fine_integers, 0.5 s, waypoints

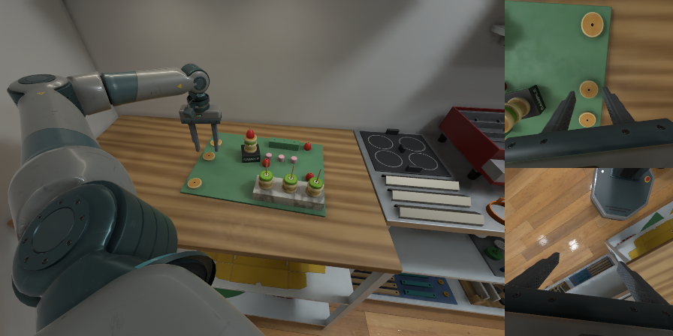R 463 -241 238, 0 0 -100, 0 100 0, 128. L 425 649 62, 0 0 -100, -73 69 0, 59. Base. Head 47 44. Camera 110 61 579, 49 53 -70, 73 -68 0
46299,-24088,23829,-8,-31392,16,12800,42497,64903,6151,-12414,28849,7,5877,0,0,0,8201,7679

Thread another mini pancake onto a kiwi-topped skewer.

46279,-24067,23849,-1,-31405,4,12800,42533,64922,2274,-12425,28810,2,5877,5,23,-10,8188,7679
